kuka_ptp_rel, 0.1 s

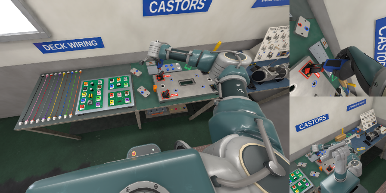R joints 79 39 -92 86 33 -70 41, 685 -218 227, 11 -51 -85, 99 17 2, 36, tips 13 22 124, 22 72 125, 4 73 126, -13 74 122, -27 88 110. Torso joints 793. Base. Head -10 60. Camera 121 -16 717, 49 -8 -87, -17 -98 0

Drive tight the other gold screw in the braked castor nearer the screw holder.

PTP_REL {A1 -0.35, A2 -0.25, A3 -0.05, A4 -0.49, A5 -0.27, A6 0.35, A7 0.12}
GRIP(20.3)
